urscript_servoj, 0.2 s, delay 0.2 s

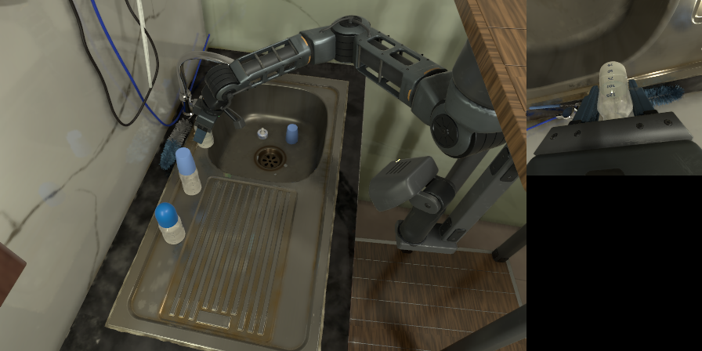R joints 63 83 -95 97 -115 71 -131, 918 -187 49, 37 -8 -93, 18 98 -1, 51. Torso joints 319. Camera 653 549 868, 7 -59 -81, -99 -11 0
servoj([1.1046, 1.4436, -1.6601, 1.6980, -2.0061, 1.2392, -2.2946])
rq_move(117)
set_torso([0.319])

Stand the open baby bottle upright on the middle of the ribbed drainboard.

servoj([1.1088, 1.4509, -1.6556, 1.7105, -1.9996, 1.2457, -2.2895])
rq_move(129)
